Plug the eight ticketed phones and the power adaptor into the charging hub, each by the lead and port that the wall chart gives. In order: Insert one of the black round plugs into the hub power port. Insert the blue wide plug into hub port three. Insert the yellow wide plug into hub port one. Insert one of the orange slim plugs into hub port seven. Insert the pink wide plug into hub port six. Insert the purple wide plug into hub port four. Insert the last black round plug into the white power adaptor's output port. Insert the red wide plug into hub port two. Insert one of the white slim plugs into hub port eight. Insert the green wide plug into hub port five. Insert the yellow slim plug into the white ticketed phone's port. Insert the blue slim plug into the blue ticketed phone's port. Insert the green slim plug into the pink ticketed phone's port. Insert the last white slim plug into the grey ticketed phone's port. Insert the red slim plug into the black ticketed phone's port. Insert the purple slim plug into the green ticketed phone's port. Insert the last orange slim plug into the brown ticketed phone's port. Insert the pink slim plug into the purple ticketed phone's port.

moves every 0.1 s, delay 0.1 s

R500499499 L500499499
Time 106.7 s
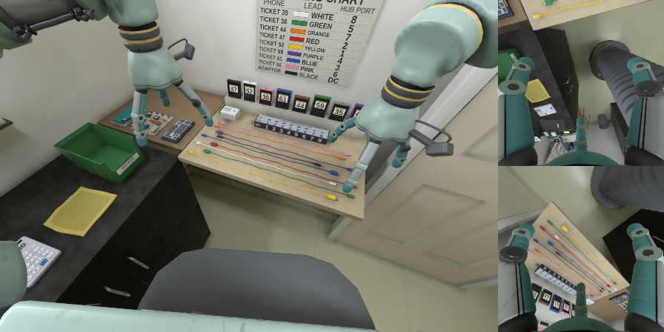C550 R559576318500600500400500506142t500418647i571541647m429541647e617505279 L456564338500600500600500494142t500582647i571459647m429459647e395520306 E504550

hold
R501499497
R502498495499500501500
R504498493498501502500e503499495
R506497491496501504500e504497492
R508496488495502505500e505496489
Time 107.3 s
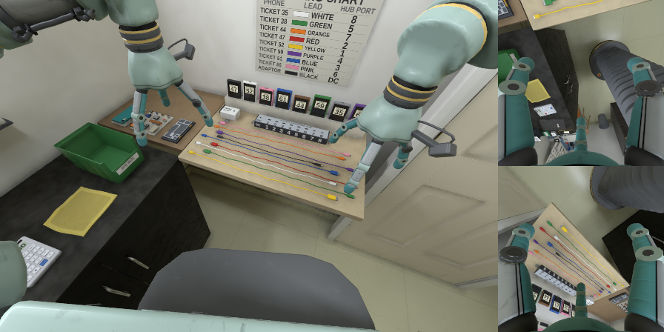C550 R560576316498600498400499507142t500418647i571541647m429541647e619505277 L456564338500600500600500494142t500582647i571459647m429459647e395520306 E504550

R509495486494502506500e508497486
R509495484494502507500e510497483
R509494482493503510500e511498481
R508492481493503512500e512498477
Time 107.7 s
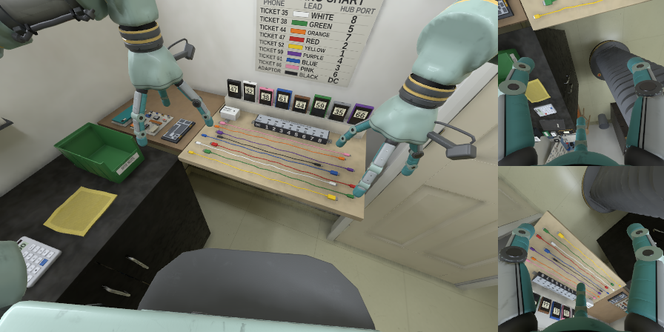C550 R563575312491599492401491509142t500418647i571541647m429541647e622504270 L456564338500600500600500494142t500582647i571459647m429459647e395520306 E504550

R507491480493504514500e513499475
R505489480494504517500e514501472
R504487480494505520500e515503470
R502485482495506523500e516505468
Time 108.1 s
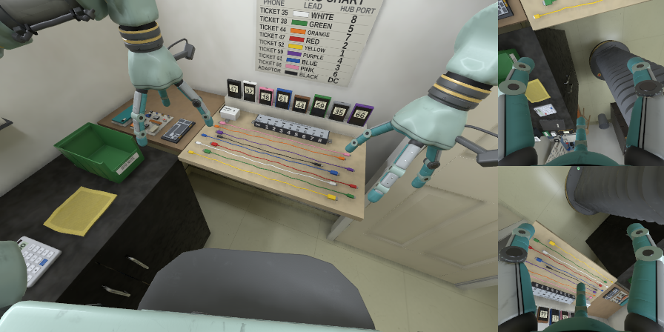C550 R565572305472595485405475516142t500418647i571541647m429541647e628504260 L456564338500600500600500494142t500582647i571459647m429459647e395520306 E504550

R500483484497506525500e516508468
R498479487499507528500e517511467
R498476490501508531500e517516467
R498473494502509533500e517519467
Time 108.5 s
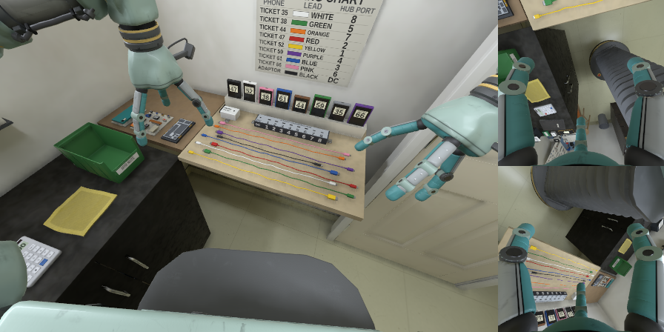C550 R564565300443581485418447524142t500418647i571541647m429541647e634508247 L456564338500600500600500494142t500582647i571459647m429459647e395520306 E504550

R499471498504510535500e516523468 L499499498
R501468503506511536500e515527470
R504466508508513538500e514530473
R508464513510515538500e513534476
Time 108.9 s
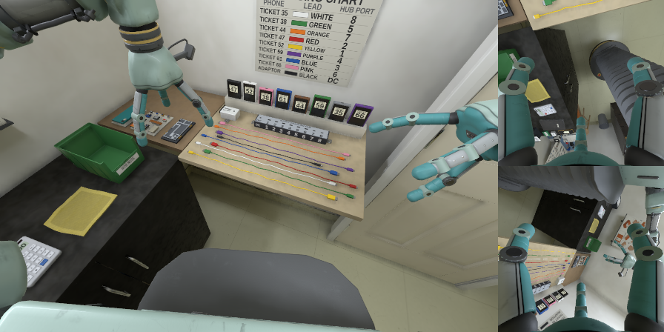C550 R564555301414550497451418528142t500418647i571541647m429541647e640517235 L456564338500600500600500494142t500582647i571459647m429459647e395520306 E504550

R513465518510517539500e513539478
R519467521510518538500e511542485
R524471525509519538500e510545489
R528475528508520537500
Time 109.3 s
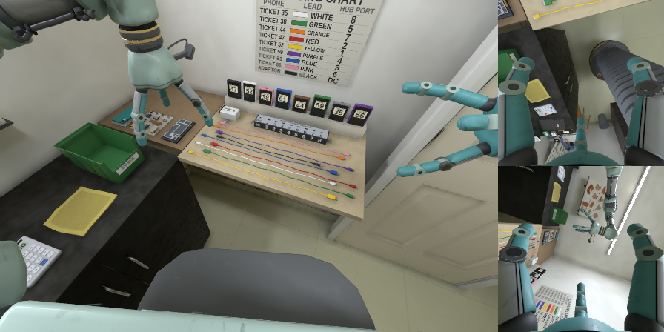C550 R568541308402505520499403522142t500418647i571541647m429541647e644531228 L456564338500600500600500494142t500582647i571459647m429459647e395520306 E504550

R530481531506520536500
R531489535503520534500
R529497538500520532500
R526506541497520529500e500550517
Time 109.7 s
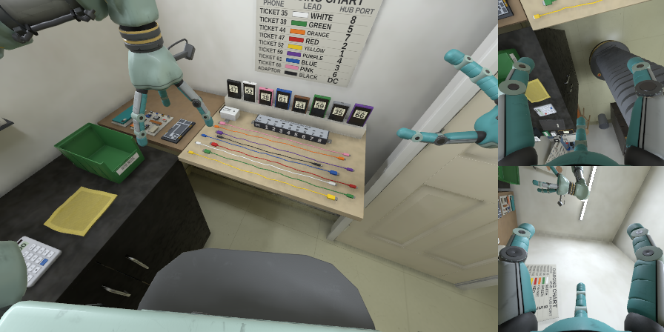C550 R580534321416464541544411511142t500418647i571541647m429541647e645546229 L456564338500600500600500494142t500582647i571459647m429459647e395520306 E504550

R521514544494519526500e498543522
R516517548492517522500e496538527
R510520551490516518500e494533532
R503522553489514515500e492530536
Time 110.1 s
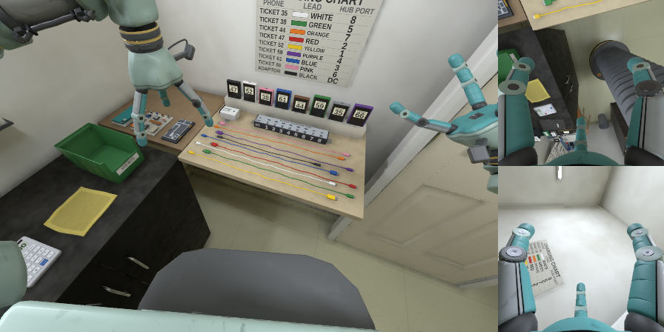C550 R588539338442445560571429504142t500418647i571541647m429541647e644560238 L456564338500600500600500494142t500582647i571459647m429459647e395520306 E504550

R494524552487512511500e490525539
R485526550486509508500e489519541
R477526547484506505500e488513541
R470526544484503503500e486509543
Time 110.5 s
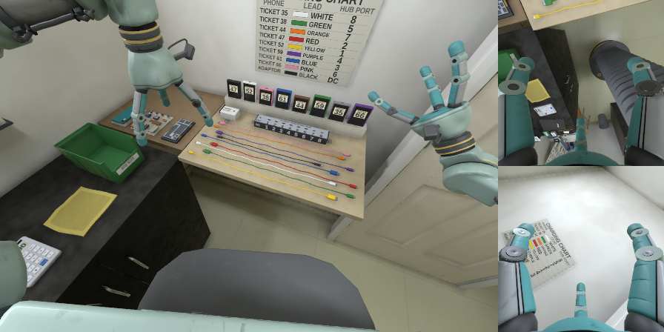C550 R587548357458449575580440503142t500418647i571541647m429541647e641567251 L456564338500600500600500494142t500582647i571459647m429459647e395520306 E504550

R464525541484501500500e485505543
R459524536485499498500e485501541
R456523531485497496500e484498540
R455521526486496495500e484493538
